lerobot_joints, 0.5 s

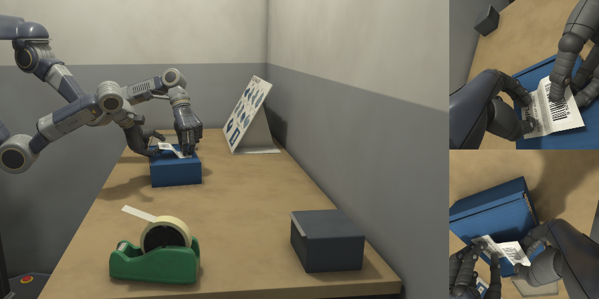R joints -22 39 6 77 25 -91 152, 575 74 112, 51 82 -27, -30 -12 -95, 12, tips 15 34 124, 24 61 125, 7 61 125, -10 41 65, -22 40 58. L joints -7 55 12 54 18 -87 -52, 645 101 86, -1 3 -100, -60 80 3, 23, tips 15 -27 124, 23 -65 126, 6 -66 125, -10 -40 66, -21 -39 59. Torso joints 529. Base. Camera 984 -1056 422, -17 95 -27, 98 18 -1
{"right_j1.pos": -22.4, "right_j2.pos": 39.4, "right_j3.pos": 6.0, "right_j4.pos": 77.5, "right_j5.pos": 25.3, "right_j6.pos": -90.6, "right_j7.pos": 151.8, "right_grip.pos": 13, "right_thumb_x.pos": 14.8, "right_thumb_y.pos": 33.6, "right_thumb_z.pos": 124.1, "right_index_x.pos": 23.5, "right_index_y.pos": 61.0, "right_index_z.pos": 125.4, "right_middle_x.pos": 6.8, "right_middle_y.pos": 61.1, "right_middle_z.pos": 125.4, "right_ring_x.pos": -10.3, "right_ring_y.pos": 41.4, "right_ring_z.pos": 64.6, "right_little_x.pos": -21.6, "right_little_y.pos": 39.6, "right_little_z.pos": 58.0, "left_j1.pos": -7.2, "left_j2.pos": 55.3, "left_j3.pos": 12.0, "left_j4.pos": 53.9, "left_j5.pos": 18.1, "left_j6.pos": -86.7, "left_j7.pos": -52.2, "left_grip.pos": 24, "left_thumb_x.pos": 14.7, "left_thumb_y.pos": -27.4, "left_thumb_z.pos": 124.2, "left_index_x.pos": 23.3, "left_index_y.pos": -64.7, "left_index_z.pos": 125.7, "left_middle_x.pos": 6.1, "left_middle_y.pos": -65.8, "left_middle_z.pos": 125.3, "left_ring_x.pos": -9.7, "left_ring_y.pos": -40.5, "left_ring_z.pos": 66.1, "left_little_x.pos": -21.4, "left_little_y.pos": -39.1, "left_little_z.pos": 59.3, "t1.pos": 529.4, "forward.pos": 0.0, "left.pos": 0.0, "turn_left.pos": 0.0}

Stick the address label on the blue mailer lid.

{"right_j1.pos": -21.9, "right_j2.pos": 36.0, "right_j3.pos": 6.5, "right_j4.pos": 83.2, "right_j5.pos": 25.8, "right_j6.pos": -93.3, "right_j7.pos": 152.0, "right_grip.pos": 12, "right_thumb_x.pos": 14.8, "right_thumb_y.pos": 33.8, "right_thumb_z.pos": 124.2, "right_index_x.pos": 23.5, "right_index_y.pos": 60.5, "right_index_z.pos": 125.5, "right_middle_x.pos": 6.8, "right_middle_y.pos": 60.3, "right_middle_z.pos": 125.6, "right_ring_x.pos": -10.3, "right_ring_y.pos": 40.2, "right_ring_z.pos": 65.8, "right_little_x.pos": -21.4, "right_little_y.pos": 38.7, "right_little_z.pos": 59.6, "left_j1.pos": -7.1, "left_j2.pos": 55.2, "left_j3.pos": 11.8, "left_j4.pos": 52.0, "left_j5.pos": 17.5, "left_j6.pos": -86.0, "left_j7.pos": -52.3, "left_grip.pos": 34, "left_thumb_x.pos": 15.4, "left_thumb_y.pos": -27.2, "left_thumb_z.pos": 124.3, "left_index_x.pos": 25.0, "left_index_y.pos": -76.2, "left_index_z.pos": 127.2, "left_middle_x.pos": 6.3, "left_middle_y.pos": -72.0, "left_middle_z.pos": 128.4, "left_ring_x.pos": -9.7, "left_ring_y.pos": -40.5, "left_ring_z.pos": 66.2, "left_little_x.pos": -21.2, "left_little_y.pos": -39.1, "left_little_z.pos": 59.4, "t1.pos": 528.6, "forward.pos": 0.1, "left.pos": -0.2, "turn_left.pos": 0.0}
